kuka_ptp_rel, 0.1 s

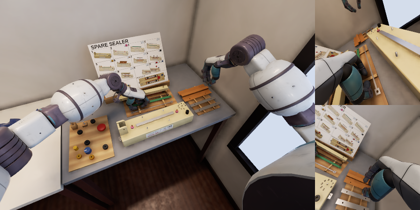R joints 16 53 14 119 46 -83 23, 584 -511 1021, 0 0 -100, 99 -15 0, 15, tips 22 39 152, 33 75 154, 9 75 154. L joints 80 14 -82 68 92 -54 -45, 718 -161 830, -1 0 -100, 0 100 0, 8, tips 24 -38 133, 26 -79 135, 9 -54 93. Torso joints 524. Base. Head -24 48. Camera 153 -32 1497, 61 -27 -75, -41 -91 0

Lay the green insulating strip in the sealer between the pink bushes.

R: GRIP(0.0)
R: SET_thumb({thumb_x 1.4, thumb_y 12.1, thumb_z -4.1})
R: SET_index({index_x -1.1, index_y -6.5, index_z -2.2})
R: SET_middle({middle_x -0.5, middle_y -6.5, middle_z -2.7})
L: PTP_REL {A1 -0.02, A2 -0.05, A3 0.04, A4 -0.17, A5 0.06, A6 -0.02, A7 -0.16}
